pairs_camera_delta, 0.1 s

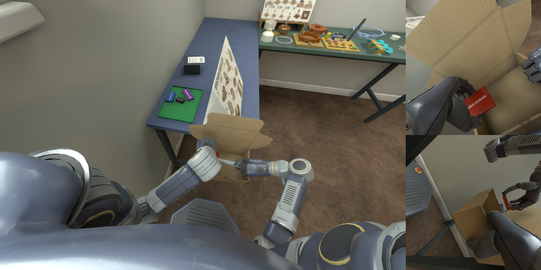R 209 168 667, -15 12 98, -99 1 -15, 2, tips 19 40 122, 23 58 126, 4 55 127, -13 52 122, -27 54 109. L 27 91 584, -5 52 85, -16 84 -53, 49, tips 15 -16 124, 21 -80 126, 4 -80 125, -12 -80 122, -28 -76 109. Base. Head 12 57. Camera 1357, 0 -54 -84

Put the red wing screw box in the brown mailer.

R: position x=+0 y=+0 z=+0 rotation rx=+0.1 ry=-0.2 rz=+0.1 grip=-2 thumb thumb_x=-6 thumb_y=+31 thumb_z=-17 index index_x=-3 index_y=-20 index_z=-9 middle middle_x=+1 middle_y=-9 middle_z=-4 ring ring_x=+1 ring_y=-8 ring_z=-4 little little_x=+0 little_y=+0 little_z=+0 | L: position x=+25 y=+16 z=+24 rotation rx=-0.2 ry=+0.2 rz=-0.1 grip=-15 thumb thumb_x=+0 thumb_y=-8 thumb_z=-1 index index_x=+0 index_y=+4 index_z=+0 middle middle_x=+0 middle_y=+3 middle_z=+0 ring ring_x=+0 ring_y=+1 ring_z=+0 little little_x=+0 little_y=-1 little_z=+0 | head pan=+0.1 tilt=+0.0
